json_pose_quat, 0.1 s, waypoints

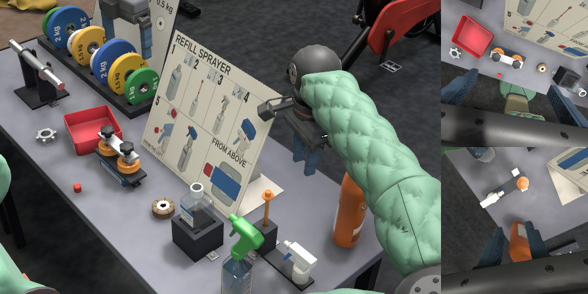R 650 -255 261, 0 -1 -100, 41 91 -1, 34. L 610 200 360, 0 0 -100, 0 -100 0, 110. Camera -117 -721 1028, 57 51 -64, 67 -74 1
{"right": {"position": [0.650, -0.255, 0.261], "rotation": [0.001, 0.212, 0.977, -0.003], "gripper": 0.034}, "left": {"position": [0.610, 0.200, 0.360], "rotation": [0.001, -1.000, 0.000, 0.001], "gripper": 0.110}}

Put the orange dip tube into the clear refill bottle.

{"right": {"position": [0.623, -0.222, 0.237], "rotation": [-0.003, 0.292, 0.956, -0.001]}, "left": {"rotation": [0.000, -1.000, 0.000, 0.001]}}
